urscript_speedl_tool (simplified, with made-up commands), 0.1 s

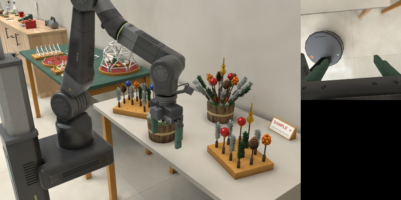R 38 490 857, 0 100 0, 57 0 -82, 110. Base. Camera 756, -1 39 92, 100 3 0

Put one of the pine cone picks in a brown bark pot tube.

speedl(in_tool([0.040, 0.007, -0.052, 0.02, 0.00, -0.04]), a=5)
rq_move(0)
set_base([0.000, 0.000, 0.00])
